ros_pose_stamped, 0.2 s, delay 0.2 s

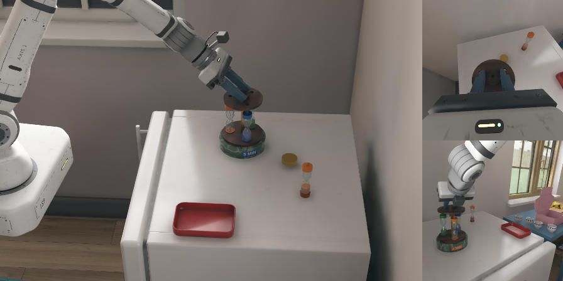R 621 282 170, 75 -4 -66, -6 -100 0, 33. Camera 843 -1229 1174, -16 78 -60, 98 19 -2
pose: {position: {x: 0.6206, y: 0.2819, z: 0.1704}, orientation: {x: 0.912, y: -0.025, z: 0.410, w: 0.013}}
gripper: {position: 0.0328}

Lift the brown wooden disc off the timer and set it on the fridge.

pose: {position: {x: 0.5962, y: 0.2558, z: 0.1910}, orientation: {x: 0.911, y: -0.031, z: 0.410, w: 0.015}}
gripper: {position: 0.0197}
